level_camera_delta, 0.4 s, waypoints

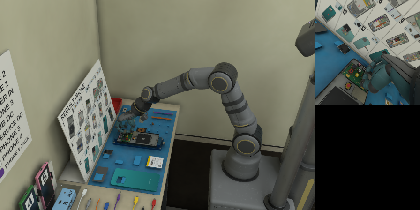R -115 896 1078, -1 99 -12, -98 1 19, 2, tips 15 29 90, 15 50 92, 5 37 54. Base. Camera 928, 2 57 82, 100 -3 0

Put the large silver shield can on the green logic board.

R501505499500501500498t500504498i501496498m500500500 B500500500
